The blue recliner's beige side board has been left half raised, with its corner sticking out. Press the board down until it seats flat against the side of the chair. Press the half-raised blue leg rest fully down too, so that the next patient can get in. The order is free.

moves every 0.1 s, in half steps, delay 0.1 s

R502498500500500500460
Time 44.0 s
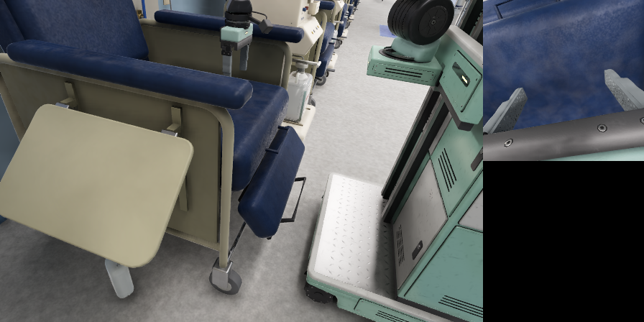C536 R497574451500600500465500406110e559457457

R497490492500500502460
R492476483502498502460
R487456465504494504460
R484440451505492506460
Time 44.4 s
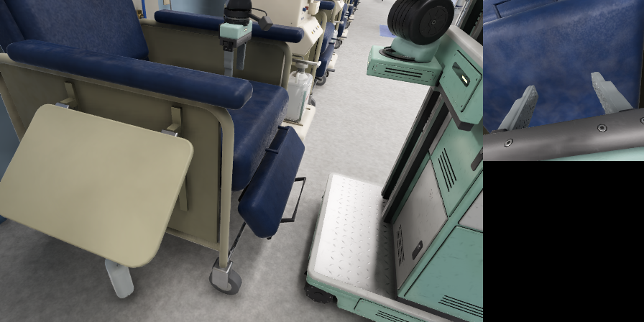C536 R496571448499600501466501406070e560457456

R477430438505490508460
R472426428505490508460
R471428418507488509460
R469432416507486511470
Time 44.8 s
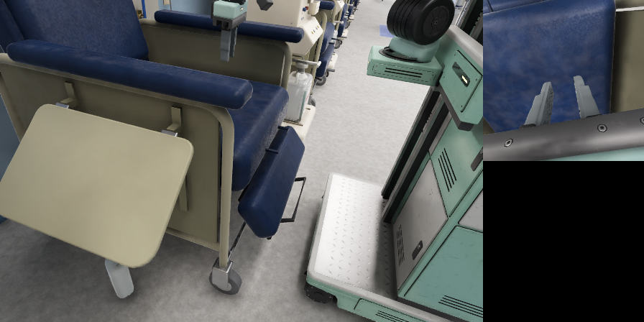C536 R490556434494600504472502404030e564454451

R466440411509486511500
R466448409509486511500
R465460403509484511500
R463470399509482513500
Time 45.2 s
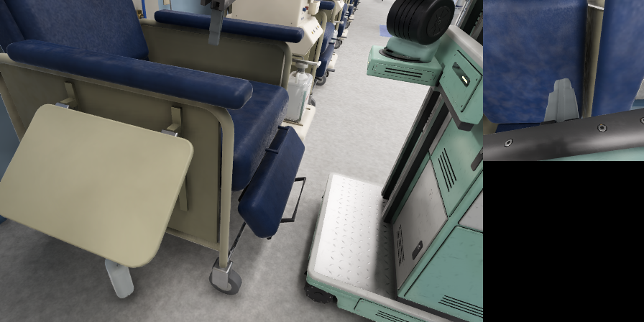C536 R483544415485598509483507402000e566455442

R461484395509482515500
R461498395509482515500
R461514397511480515500
R463528401511480515500
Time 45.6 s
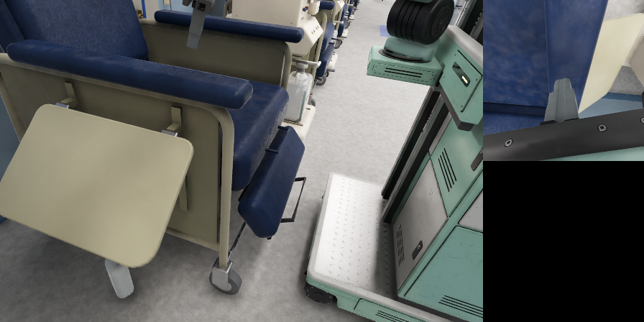C536 R475542393473595514495513401000e562463429

R465542403512480517500
R468552408510480517500
R468562414509480515500
R471570420509480515500
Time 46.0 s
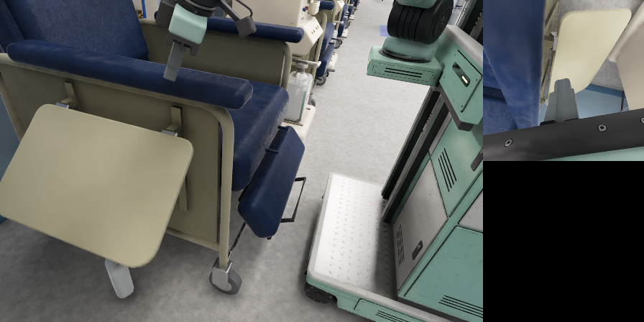C536 R467552372461590517508521403000e557478415

R473578426512480517500
R476582432512480517500
R479586438510480517500
R481590443510480517500
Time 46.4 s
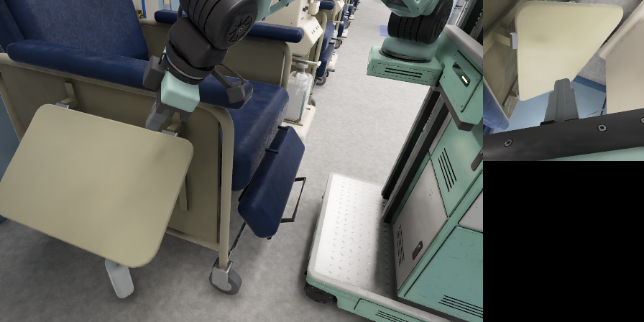C536 R462569357448584517519531407000e555497402

R484594449512478517500
R486598453514476517500
R487598463514476519500
R492600473514474521500
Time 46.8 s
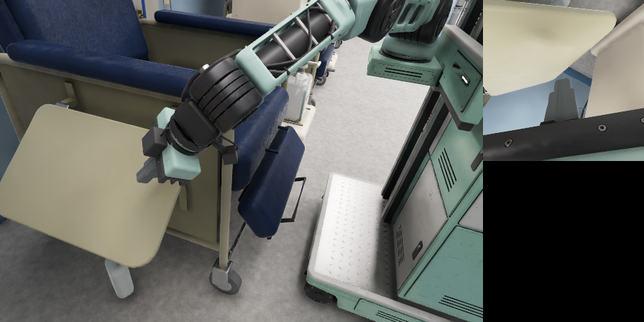C536 R458590346436575515529542414000e555519395

R497586484514474521500
R504570496512476519500
R505550508509484513500
R507538515508496505500
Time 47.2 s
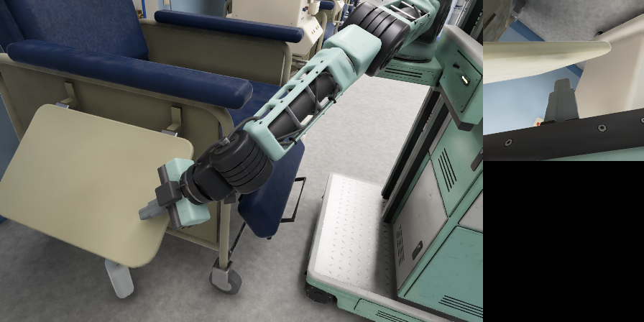C536 R458607343424564509537554424000e559532390

R512538521510504501500
R512538525510510499500
R517546535512514499500
R523564554518518496500
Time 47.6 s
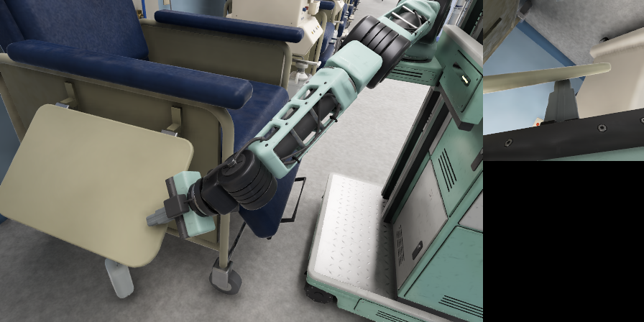C536 R460614347423562516533560427000e561538389

R525562562520518496500
R526554568520520496500
R527546574522522496500
R527540578522522496500
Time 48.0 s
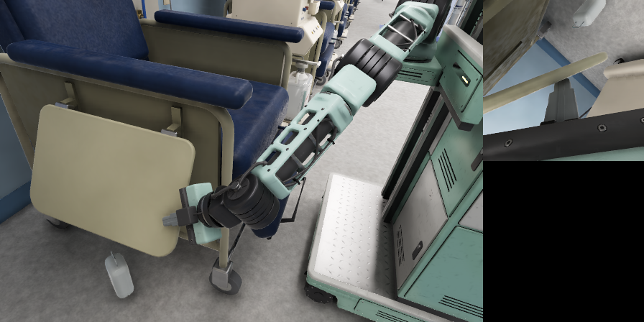C536 R464625358427560533526569432000e561548390

R525530578522520496500
R525522576522520496500
R520514567518518498500
R517508557514514499500
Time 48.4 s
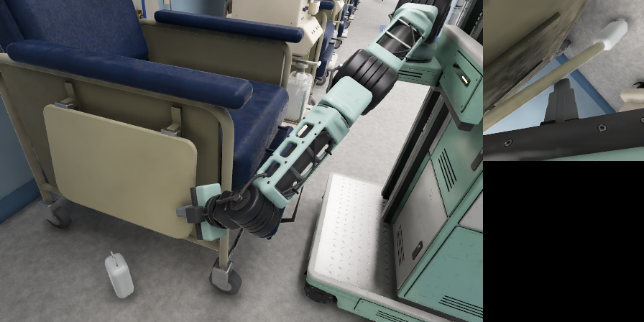C536 R469630371432555549519578440000e562553391

R514504547
R512502541
R509502535
hold
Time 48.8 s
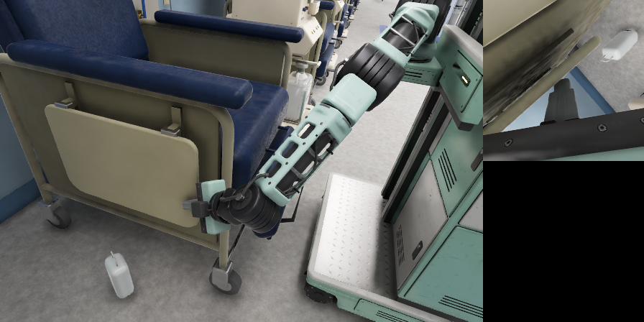C536 R471631377433553553517580442000e563549389

hold
R504500520504506498500
R503502506
R507504487
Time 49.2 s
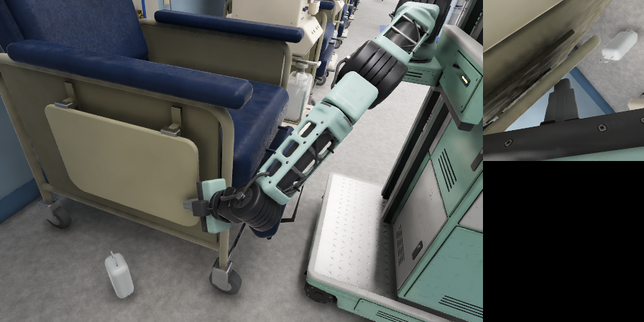C536 R471631377434553552518579442000e563548388

R527512468501502494500
R554518455501498492500
R577524467499494492500
R595530490499494492500
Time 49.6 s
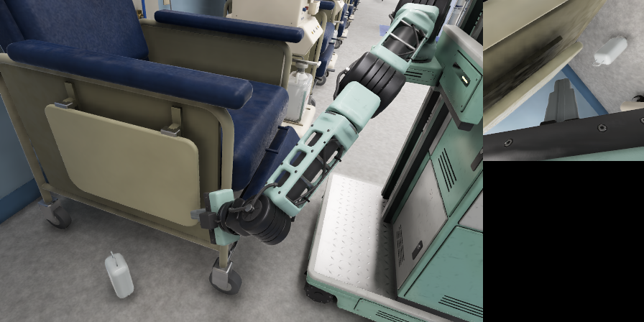C536 R479634370436555553521580443000e565553389

R603530507499496492500
R602532519499496492500e551450463
R599532528499496492500e550458470
R597534534501496492500
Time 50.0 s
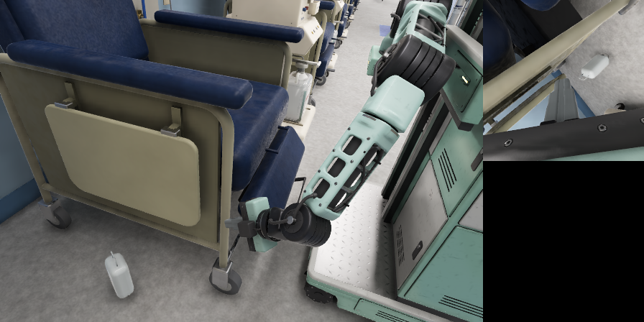C536 R500642373437559550528578444000e577542379

R596534540501498492500
R594532544501498492500
R589530550501496492500e535480487
R587530555501496492500e514478495
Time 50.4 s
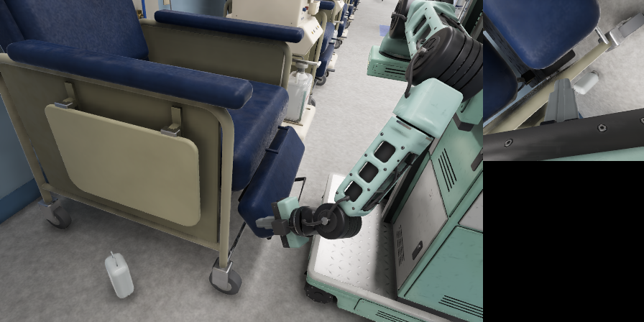C536 R520649381439562549534577445000e589538374

R582526561501498490500e504480498
R576524568501498490500e498484500
R556524569503498488500e484492505
R531530562503498486500
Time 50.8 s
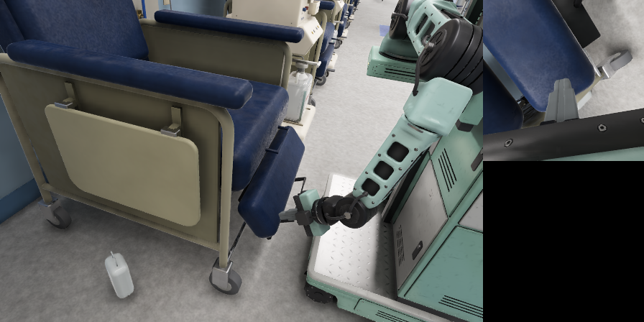C536 R537655395442566548540574447000e592534373

R507536540
R490538519502500500500
R482534504502498504500
R480534504500498504500
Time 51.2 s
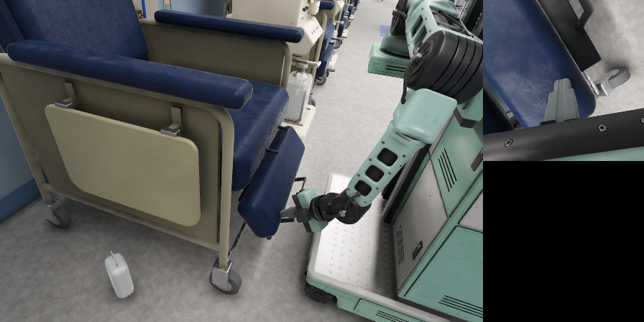C536 R538662402444567548544574449000e589538374

R476536504498498504500
R464548507498498504500
R457552510498496504500
R500500500500500500510
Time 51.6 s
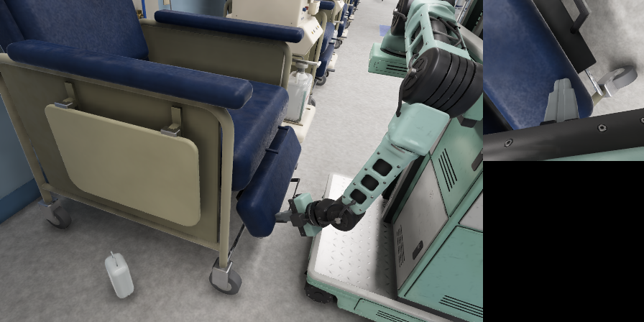C536 R534666403440563549540577450000e590545375

R514488495497500494505
hold
R498500502500500498500
hold
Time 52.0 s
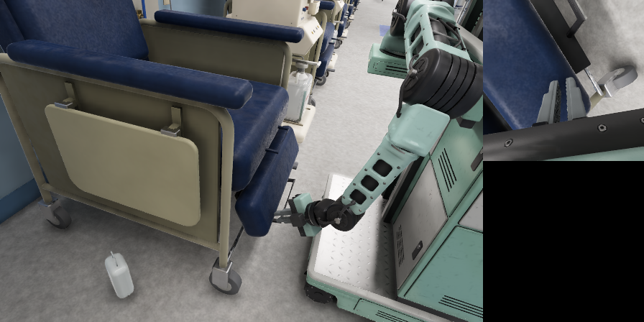C536 R535666403441564549540576449010e590546375

hold
hold
hold
R502498500e500498498
Re500498496
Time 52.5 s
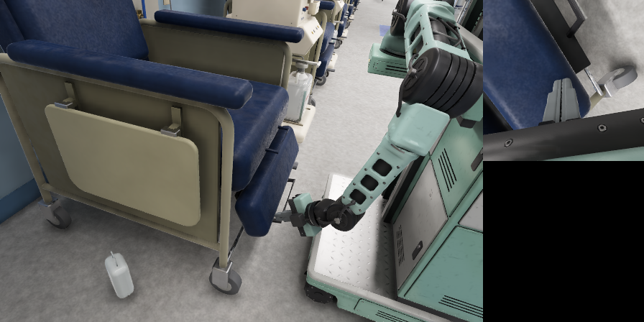C536 R535666403441564549540576450000e590545375

R500496500e502498496
Re504498496
Re504500496
Re504502496
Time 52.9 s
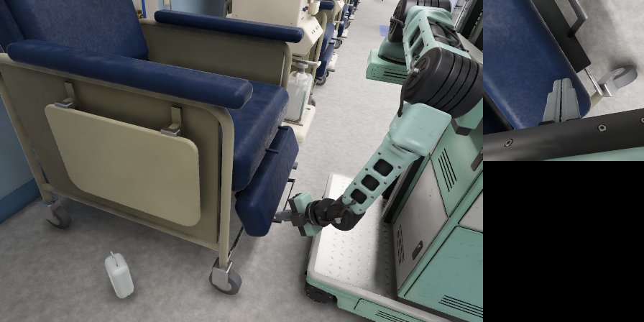C536 R535665403441564549540576450000e590545374

Re504500496
Re504500496
R500500500e502500498
Re504502498
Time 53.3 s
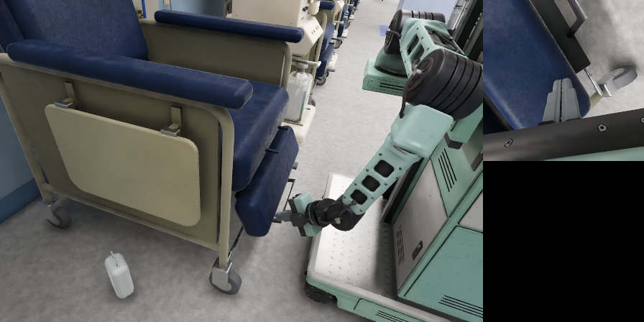C536 R535665403441564549541576449000e591545373

Re504502500
Re502502500
Re500502502
hold
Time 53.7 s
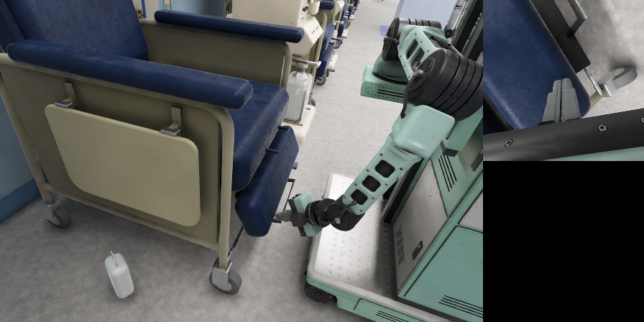C536 R535666403441564549540576449000e592546373

R500498500e502500500
Re500502500
hold
hold
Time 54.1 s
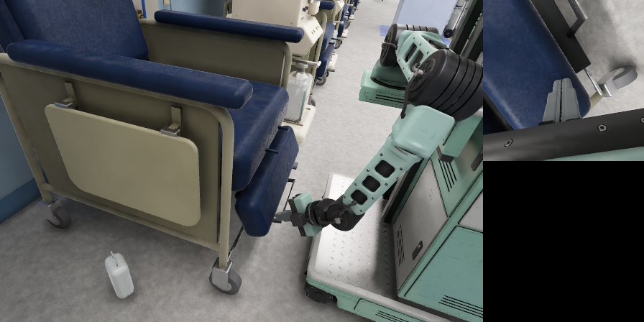C536 R535666403441564549540576450000e592546373

hold
R514504505502496498536e502498500
R529508514506492497500e500504500
R544516524508486495500e498510500
R553526536509482493500e496520500
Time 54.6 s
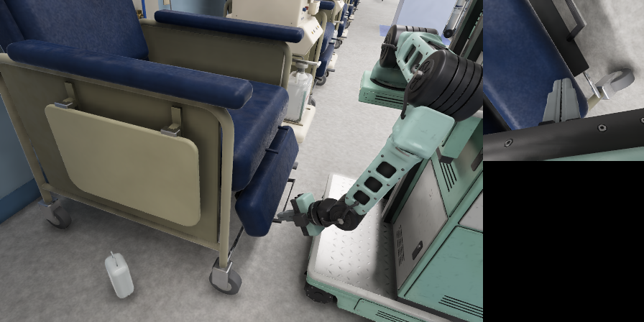C536 R538666404440564549543577452000e592546373

R550536546511480493500e504536498
R541544553513480493500e498550500
R523550556513478491500e488560505
R505554556511478491500e493568507
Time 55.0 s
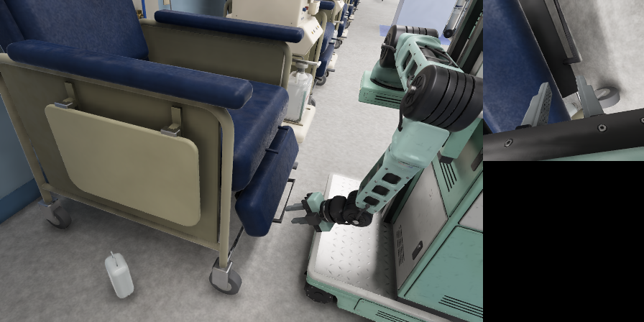C536 R548674413437563545552578466036e592553373

R488552549509484493500
R477544540506490495500
R473534530
R476528522
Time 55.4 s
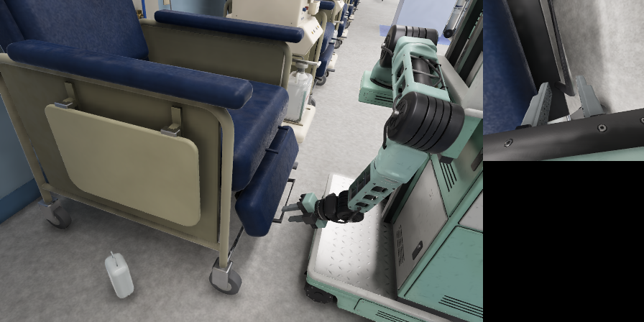C536 R546684424434563542560577478036e590566374

R477522516500500500500
R481518514
R491510507
hold
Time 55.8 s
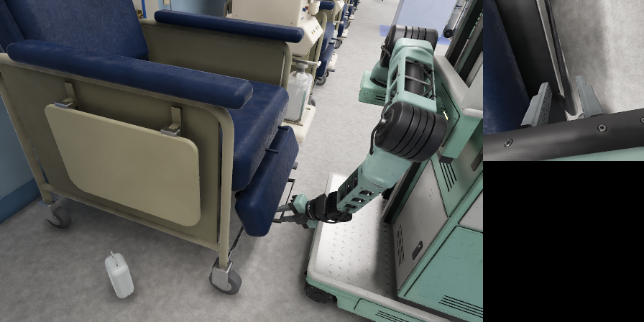C536 R541690428434563542560577478036e586572377

hold
R500498500500500500464
hold
hold
hold
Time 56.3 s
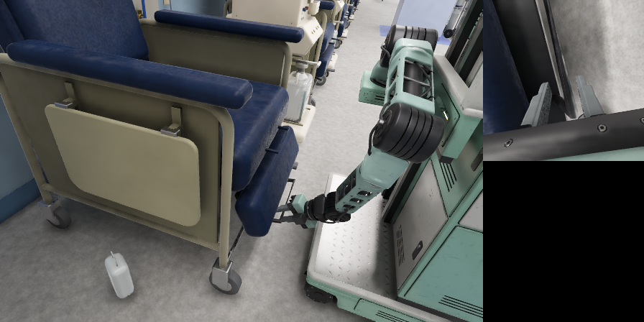C536 R541690428435564541561576478022e586572377

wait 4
R486492503
R478492506502500504500
R471496509503500508500
R459498514505500514500
R449500516508500519500
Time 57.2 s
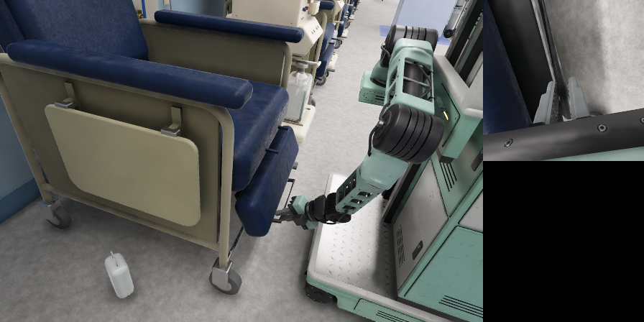C536 R541691428435563542560577478015e586573377

R445502519508500521500
R443500519508498521500
R441498519508498521500
R439496519508498521500
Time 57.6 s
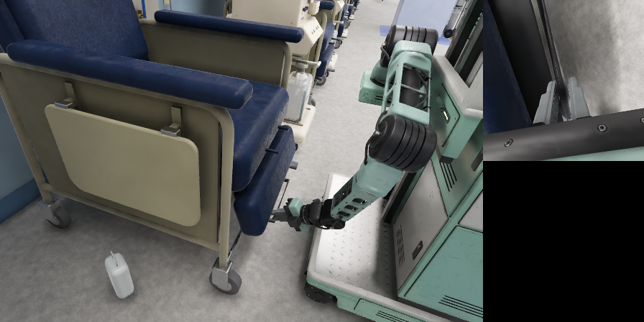C536 R535693430428553545550584482016e587581379

R439494519508498521500
R439492519508498521500
R439492519506498522500
R443490517506498520500
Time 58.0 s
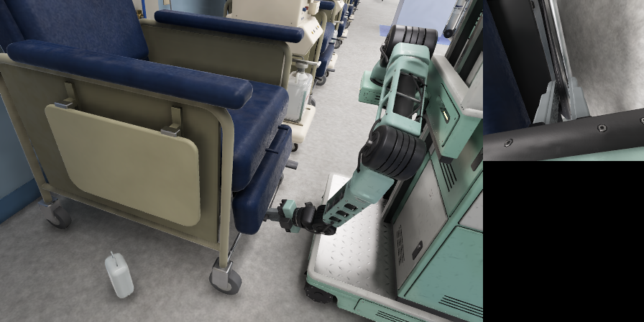C536 R528694433422540547539591486016e587589382

R447488515506498518500
R453486512
R459482510503498508500
R466482507
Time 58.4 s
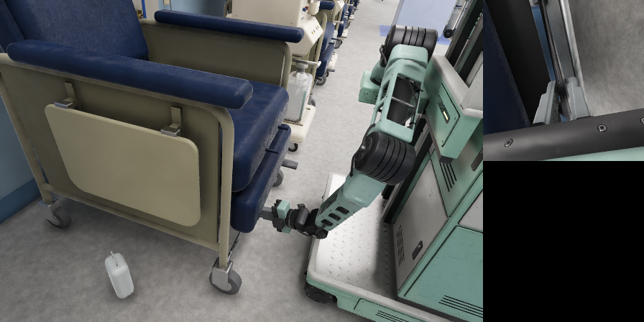C536 R522694435418531548530595489016e585594386

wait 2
R482490504500498504500
R494496501500500500520
R496498500
hold
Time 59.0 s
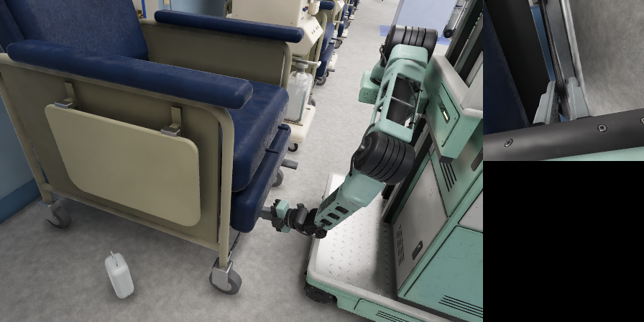C536 R521694435418532548530595489016e585594386

hold
hold
hold
R504498500
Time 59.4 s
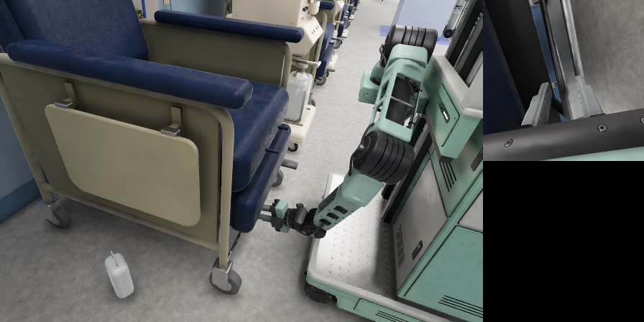C536 R521694435418532548530595489036e585594386

R515494491
R528488481498500498500
R547482466497500494500
R560476455495500490534
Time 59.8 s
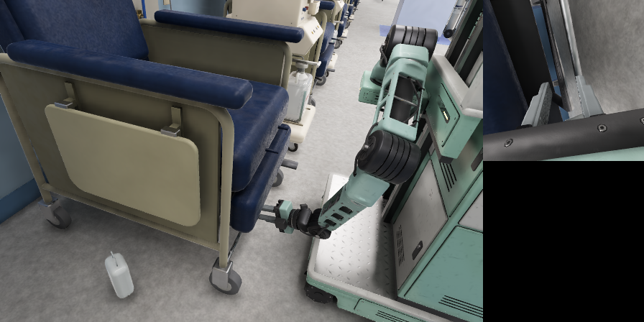C536 R525692433419533548531594488036e587593384

R564476448493500487500
R562478448491500485540
R550484455491500487540
R535488469493502489540
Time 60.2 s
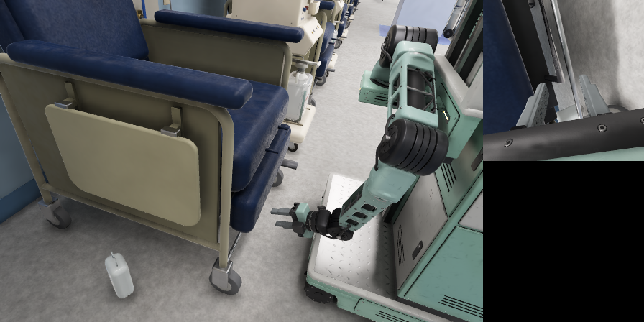C536 R538688422422544545541590483060e593581377

R517494484497500494535
R506498495500500498500
hold
hold
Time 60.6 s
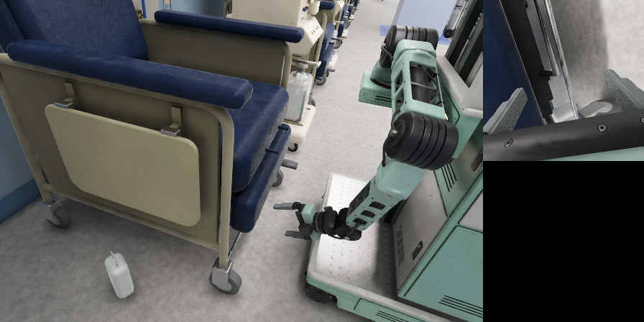C536 R542687419424547545544588481110e594576375

hold
hold
hold
hold
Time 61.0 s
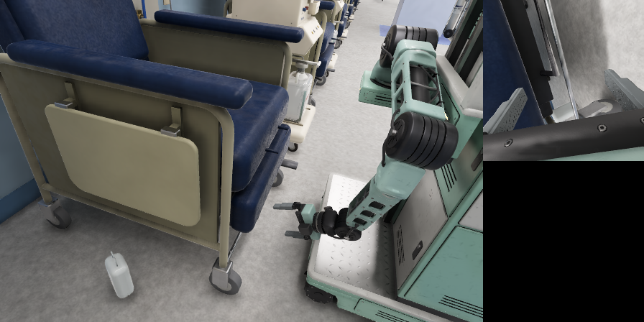C536 R542687419424547545544588481110e594576375

hold
hold
hold
hold
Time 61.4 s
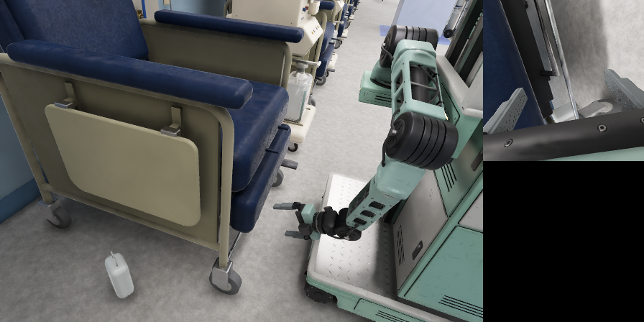C536 R542687419424547545544588481110e594576375

done
